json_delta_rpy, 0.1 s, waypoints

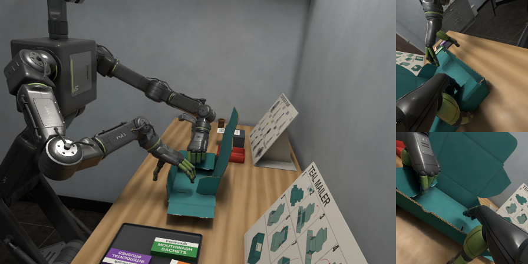R 476 -103 865, 11 3 -99, 99 11 11, 96, tips 15 -19 120, 20 109 123, 4 113 122, -13 113 118, -28 110 98. L 519 90 833, 1 0 -100, 17 99 0, 32, tips 17 -14 124, 14 -76 125, 6 -45 65, -10 -41 61, -22 -40 56. Base. Camera 634 -1111 1394, -8 94 -32, 99 12 8

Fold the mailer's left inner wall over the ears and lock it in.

{"right": {"position": {"x": 0.9, "y": 0.4, "z": -0.4}, "rotation": {"roll": -0.1, "pitch": 0.0, "yaw": 0.0}, "thumb": {"thumb_x": -0.7, "thumb_y": 0.6, "thumb_z": -0.3}, "index": {"index_x": 0.8, "index_y": 3.8, "index_z": -3.0}, "middle": {"middle_x": 0.0, "middle_y": -0.3, "middle_z": 0.2}, "ring": {"ring_x": 0.4, "ring_y": -0.2, "ring_z": -0.1}, "little": {"little_x": 0.2, "little_y": 1.2, "little_z": -0.2}}, "left": {"position": {"x": -2.7, "y": 3.0, "z": -9.2}, "rotation": {"roll": -0.3, "pitch": 0.7, "yaw": -0.2}, "grip": 0.18, "thumb": {"thumb_x": -1.0, "thumb_y": -21.9, "thumb_z": -3.0}, "index": {"index_x": 2.6, "index_y": 15.0, "index_z": -1.8}, "middle": {"middle_x": 0.0, "middle_y": 1.0, "middle_z": 2.4}, "ring": {"ring_x": 0.0, "ring_y": -0.3, "ring_z": -1.2}, "little": {"little_x": 0.3, "little_y": 0.0, "little_z": 0.0}}}
